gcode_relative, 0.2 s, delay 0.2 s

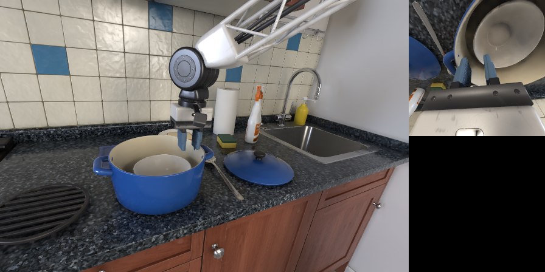R 546 -669 135, 3 0 -100, 100 -4 3, 28. Camera 733 -228 338, -44 -83 -35, -90 44 8

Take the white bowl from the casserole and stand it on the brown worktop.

G91 G1 X-0.5 Y-1.1 Z-17.7
